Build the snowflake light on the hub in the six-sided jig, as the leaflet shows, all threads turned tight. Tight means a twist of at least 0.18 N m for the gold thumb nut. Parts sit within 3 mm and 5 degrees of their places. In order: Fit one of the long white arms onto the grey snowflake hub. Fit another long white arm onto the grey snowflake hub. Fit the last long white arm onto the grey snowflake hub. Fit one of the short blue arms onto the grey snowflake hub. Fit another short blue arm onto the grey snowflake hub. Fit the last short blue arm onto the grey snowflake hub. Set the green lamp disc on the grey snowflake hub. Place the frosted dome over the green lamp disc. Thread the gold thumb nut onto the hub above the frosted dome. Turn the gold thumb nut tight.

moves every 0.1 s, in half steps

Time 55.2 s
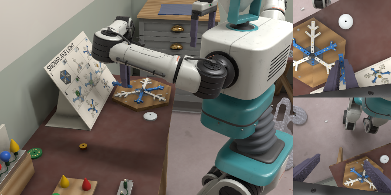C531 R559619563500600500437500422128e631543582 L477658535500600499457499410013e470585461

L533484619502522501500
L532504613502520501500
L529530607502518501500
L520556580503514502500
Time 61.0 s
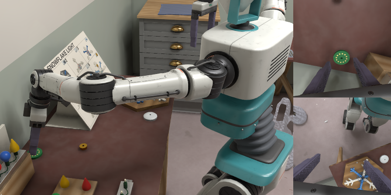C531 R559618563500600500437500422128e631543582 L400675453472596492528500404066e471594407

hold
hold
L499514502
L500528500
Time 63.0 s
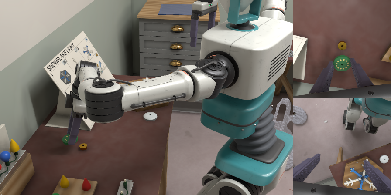C531 R559618563500600500437500422128e631543582 L435671461471595492528500404049e476593396

L604488567
L591488587501502498500
L576488601e463476595
L566488609e465472613
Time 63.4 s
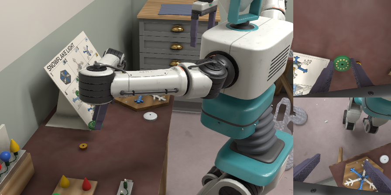C531 R559618563500600500437500422128e631543582 L454668481471595492527500404049e470590410

L559488612e474476621
L557488610e486480622
L557486610
L559486612
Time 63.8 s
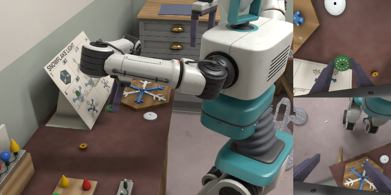C531 R559618563500600500437500422128e631543582 L467665506471595492528500404049e466585437

L558488613500502500500
L556488612
L556488612
L556486612503502499500
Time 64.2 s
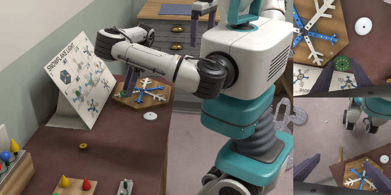C531 R559618563500600500437500422128e631543582 L479662531472595491527499404049e472585465

L559486612
L557490610
L551500599
L541512584
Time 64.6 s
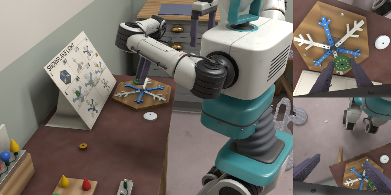C531 R559619563500600500437500422128e631543582 L492661554472596491527499404049e486587487

L525524554
L508530524
L500518507
L497506501
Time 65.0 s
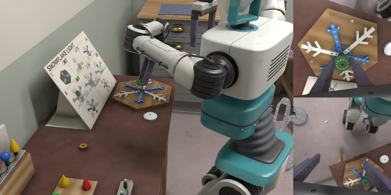C531 R559619563500600500437500422128e631543582 L494666559472596492526500404049e491590494

hold
hold
L500500500
L502504501
L503508502
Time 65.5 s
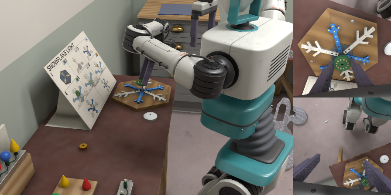C531 R559619563500600500437500422128e631543582 L494666559472596492526500404049e491591494

L502512501
L500512500
L500510500
L501510498
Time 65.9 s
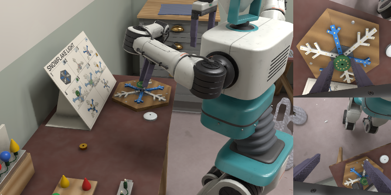C531 R559619563500600500437500422128e631543582 L494669560472596492526500404049e492592494

L501512498
L500512500
L500510500
L500510500
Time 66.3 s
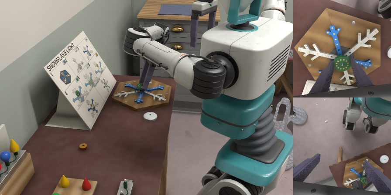C531 R559619563500600500437500422128e631543582 L494671559471596492526500404049e492593494

L500512500
L500512500
L500510500
L500510500
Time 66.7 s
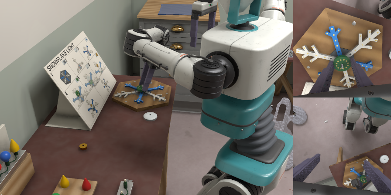C531 R559619563500600500437500422128e631543582 L494674559472596492526500404049e492595494

L500512500
L500512500
hold
hold
L500502500500500500515
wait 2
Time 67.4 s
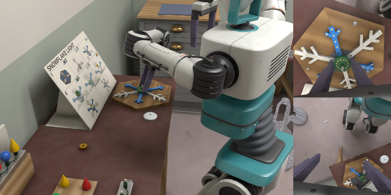C531 R559618563500600500437500422128e631543582 L494676559471596492527500404049e492596494

hold
hold
hold
L500490500
